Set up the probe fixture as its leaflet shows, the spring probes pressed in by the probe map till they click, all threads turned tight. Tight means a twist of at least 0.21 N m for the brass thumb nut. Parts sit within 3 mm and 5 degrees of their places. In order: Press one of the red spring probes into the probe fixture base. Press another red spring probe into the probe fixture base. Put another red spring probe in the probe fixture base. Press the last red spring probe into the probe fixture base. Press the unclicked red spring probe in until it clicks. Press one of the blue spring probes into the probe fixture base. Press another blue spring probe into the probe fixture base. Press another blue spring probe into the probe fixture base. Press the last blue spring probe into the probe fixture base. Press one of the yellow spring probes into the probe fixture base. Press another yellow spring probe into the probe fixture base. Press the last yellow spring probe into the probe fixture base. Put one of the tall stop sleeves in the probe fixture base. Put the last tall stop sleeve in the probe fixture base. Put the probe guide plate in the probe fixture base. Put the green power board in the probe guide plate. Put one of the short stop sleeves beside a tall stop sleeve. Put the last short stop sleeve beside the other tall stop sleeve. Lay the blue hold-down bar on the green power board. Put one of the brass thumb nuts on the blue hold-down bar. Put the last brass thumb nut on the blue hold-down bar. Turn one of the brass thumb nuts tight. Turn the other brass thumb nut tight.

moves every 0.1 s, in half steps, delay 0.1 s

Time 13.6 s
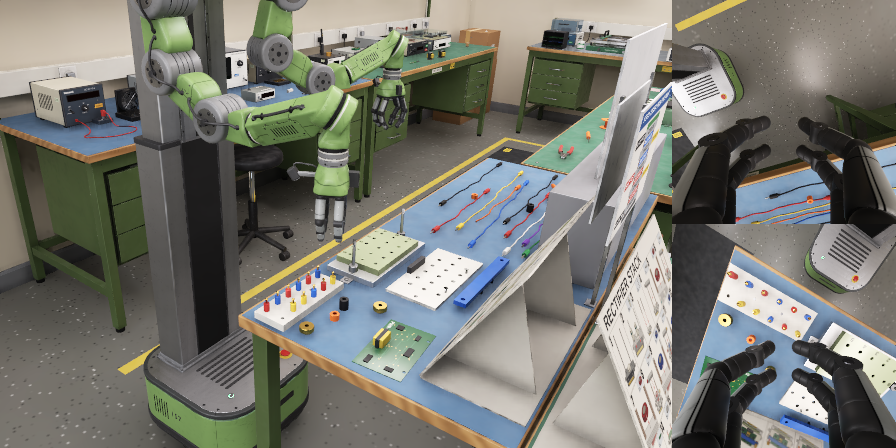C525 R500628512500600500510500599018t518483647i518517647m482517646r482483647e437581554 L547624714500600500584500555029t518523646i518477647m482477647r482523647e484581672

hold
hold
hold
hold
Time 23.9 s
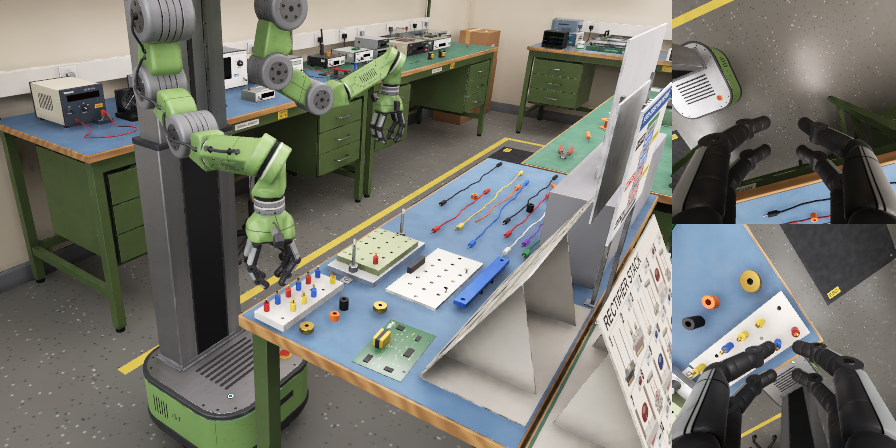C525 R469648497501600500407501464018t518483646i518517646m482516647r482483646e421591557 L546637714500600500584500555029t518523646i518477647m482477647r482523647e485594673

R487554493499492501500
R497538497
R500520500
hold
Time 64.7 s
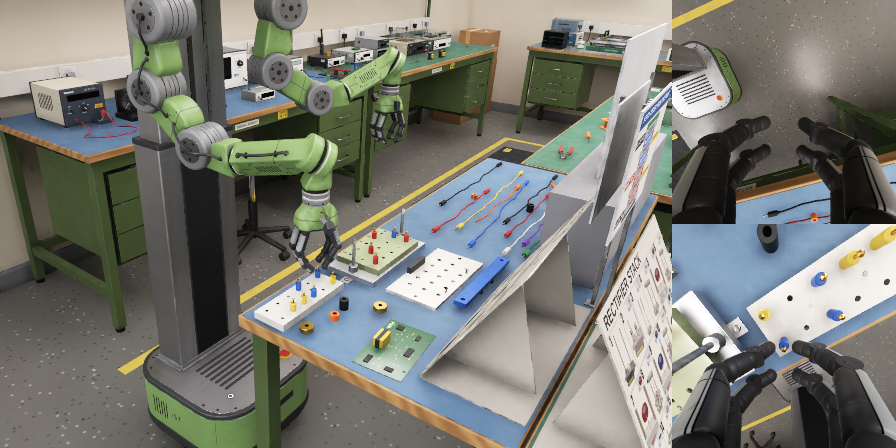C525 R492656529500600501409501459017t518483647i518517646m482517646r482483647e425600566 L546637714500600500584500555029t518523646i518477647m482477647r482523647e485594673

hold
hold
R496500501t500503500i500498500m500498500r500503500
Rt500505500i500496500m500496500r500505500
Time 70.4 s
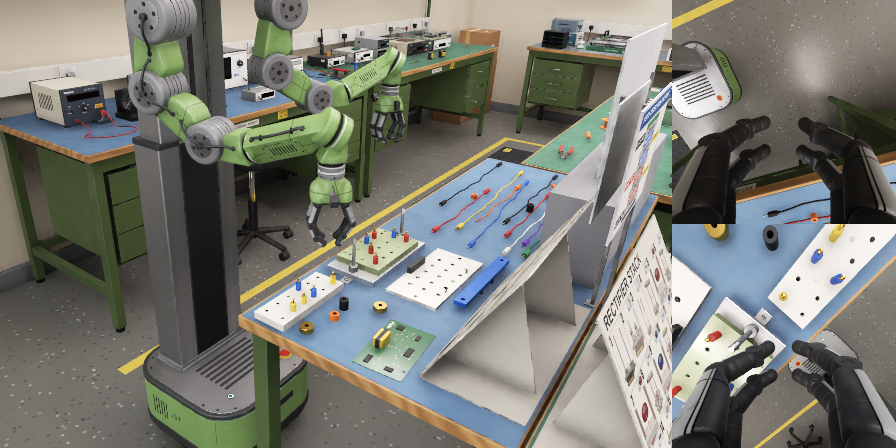C525 R498644535500600501400500490018t519483647i518517647m482517646r482484647e429597566 L546637714500600500584500555029t518523646i518477647m482477647r482523647e485594673

R439514417499524501500
R446532427499522501500
R465552456499514501500
R486562483
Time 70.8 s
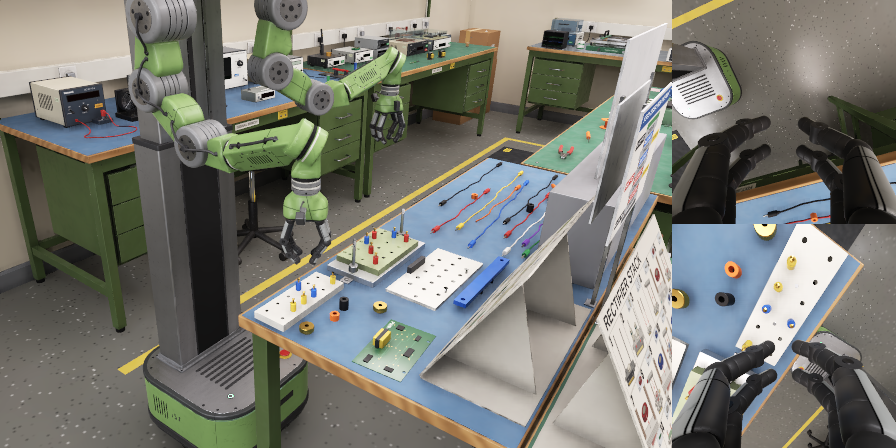C525 R486647518500600501400500508018t519483647i518517647m482517646r482484647e424599562 L546637714500600500584500555029t518523646i518477647m482477647r482523647e485594673

R497554497
R499538501499500499500
R499518501
hold
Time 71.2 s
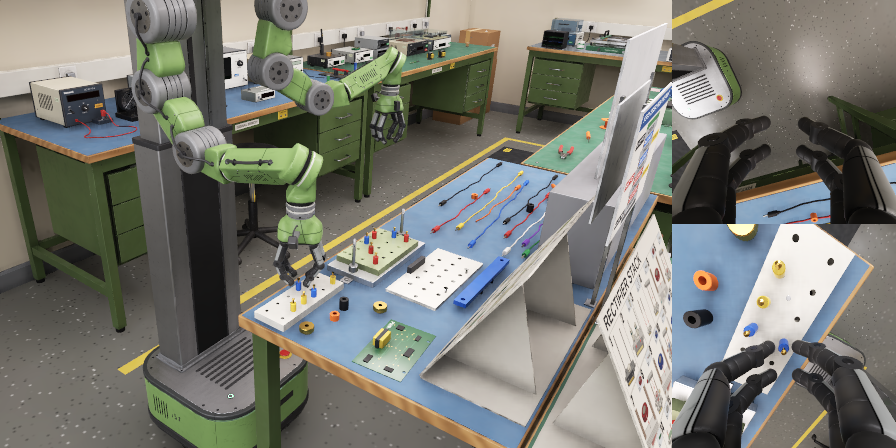C525 R484658516500600500401500510018t519483647i518517647m482517646r482484647e423602562 L547637714500600500584500555029t518523646i518477647m482477647r482523647e485594673

hold
R497500503t500504500i500497500m500498501r500503500
Rt500506500i500495500m500496501r500505500
Ri500495500m500495500
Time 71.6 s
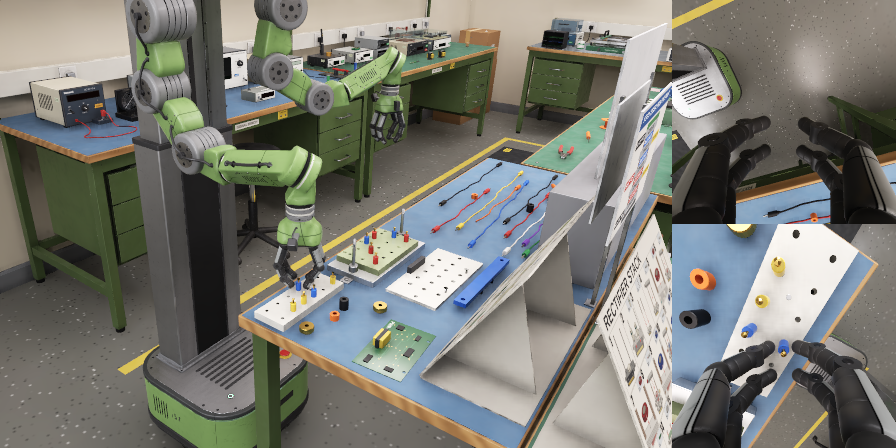C525 R484659516500600500401500510017t519484647i518516647m482517646r482484647e423602563 L546637714500600500584500555029t518523646i518477647m482477647r482523647e485594673

R497498500t500503499i500496499m500496499r500504499
Rt500507497i500489496m500490496r500509496
R497498500t500510495i500485493m500487494r500513494
R497494500t500508497i500488495m500491496r500509496
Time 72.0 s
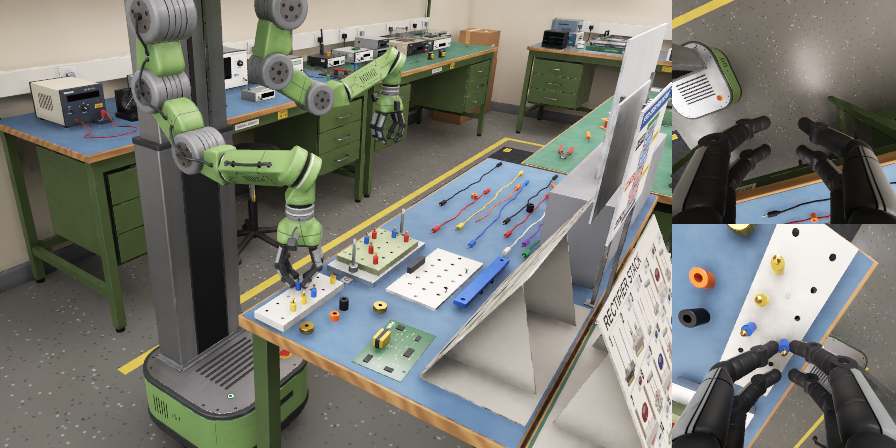C525 R484659517500600500401500510009t519488647i518513647m482511646r482490646e423602563 L547637714500600500584500555029t518523646i518477647m482477647r482523647e485594673

R497488500r500505498
R497474500i500490496m500496499r500504499
R500460503t500507497m500497499
R515450521i500491497r500503499
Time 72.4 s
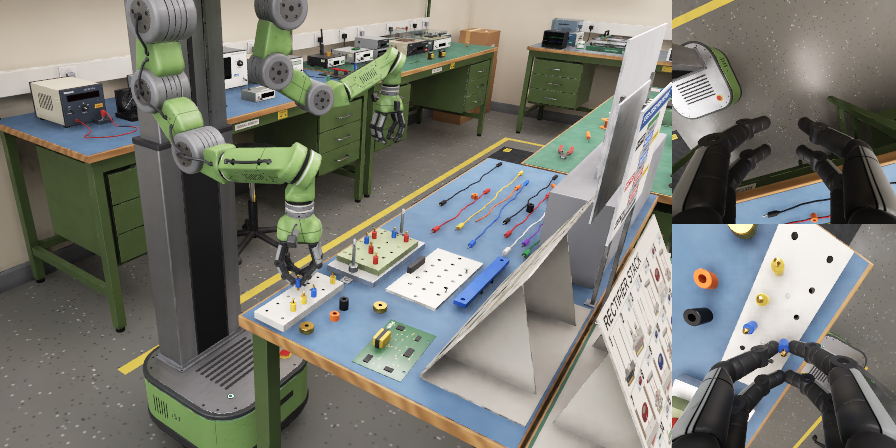C525 R484656517500600500401500510008t519488647i518512646m482507644r482494644e423602563 L546637714500600500584500555029t518523646i518477647m482477647r482523647e485594673

R534450543t500506498i500492497m500498499r500502499
R549460561t500505499i500493498m500499500r500501500
R559472574i500494498m500499500r500501500
R563478578t500504498m500501500r500499500
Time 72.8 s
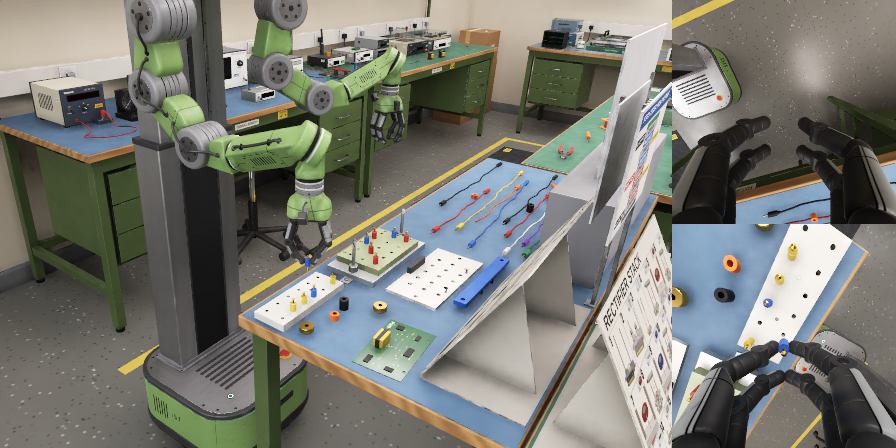C525 R490646524500600499401500510008t519488647i518512647m482507645r482494644e426599564 L546637714500600500584500555029t518523646i518477647m482477647r482523647e485594673

R563480578t500503498i500495498m500501500r500499500
R563482578i500496499m500502501r500498501
R559490577t500502499i500497499m500502501r500498501
R549514564t500504499i500494498m500499500r500501500
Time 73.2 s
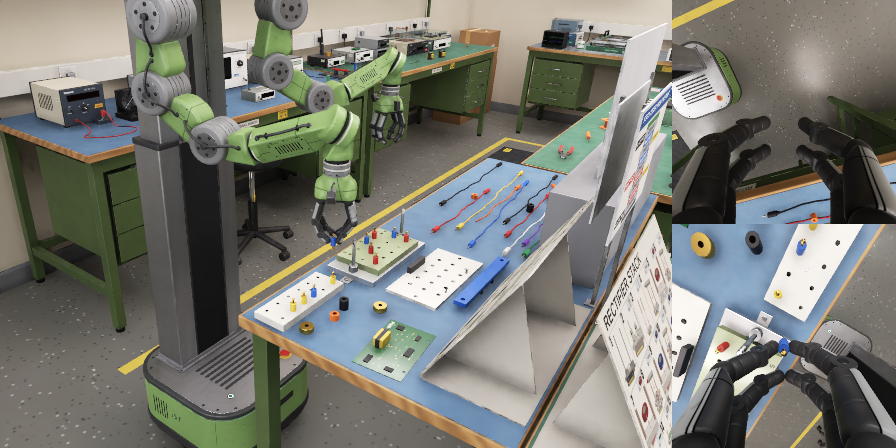C525 R502643539500600499401500510009t519488647i518513647m482508645r482493645e434597567 L547637714500600500584500555029t518523646i518477647m482477647r482523647e485594673

R535538547m500498499
R518544524
R506534509i500495498m500500499r500500499
R497520500t500503498i500496498m500502500r500499500
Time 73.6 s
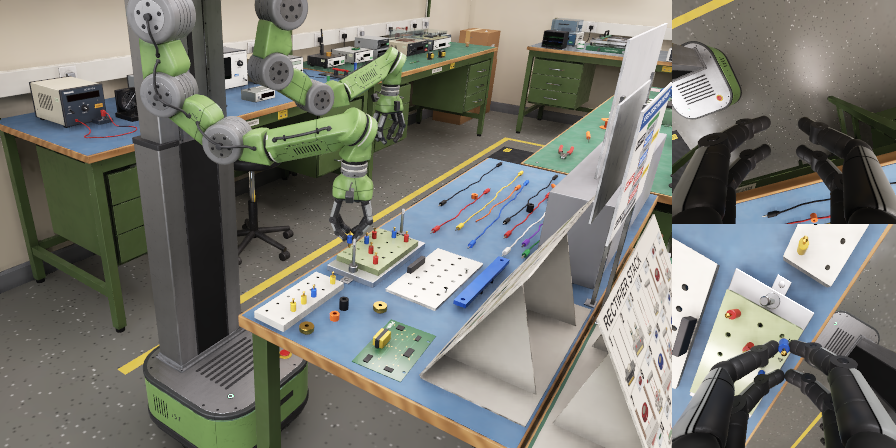C525 R513648552499600500401499510009t519488647i518513647m482508645r482493645e439598569 L547637714500600500584500555029t518523646i518477647m482477647r482523647e485594672

Rt500502499m500502501r500498501
Ri500497499m500502501
Rt500505498i500493497m500497499r500502499
R499500499t500510496i500487495m500490496r500509496
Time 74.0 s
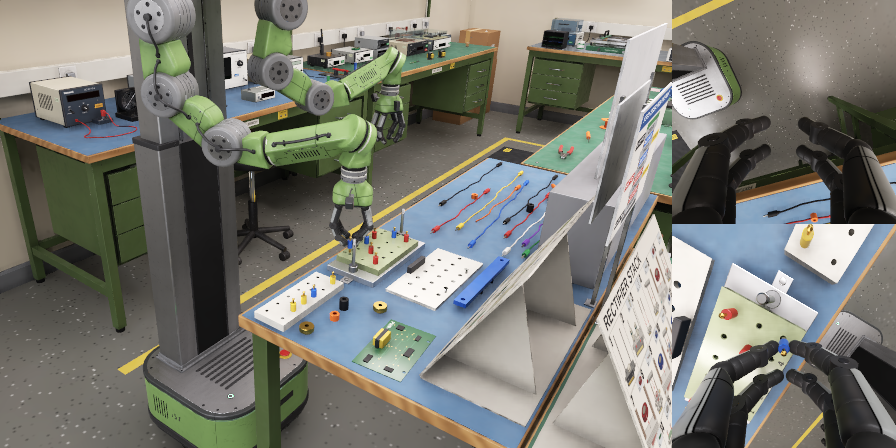C525 R512651552500600500401500510009t519488647i518513647m482510645r482491646e438599569 L546637714500600500584500555029t518523646i518477647m482477647r482523647e485594673

R499502499t500518492i500475488m500480490r500520489
R499504499t500525486i500464478m500471482r500529481
R499508499t500526485i500463477m500471481r500529480
R499510499m500471481r500529481
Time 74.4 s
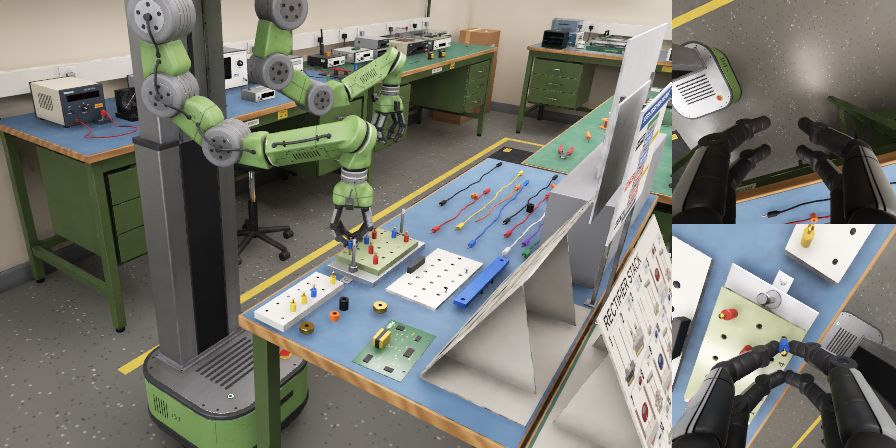C525 R513651552500600500401500511006t519490646i518512646m482505644r482495644e438599569 L547637714500600500584500555029t518523646i518477647m482477647r482523647e485594673

R499510499i500463477
R499508499
R497510500
R497512500
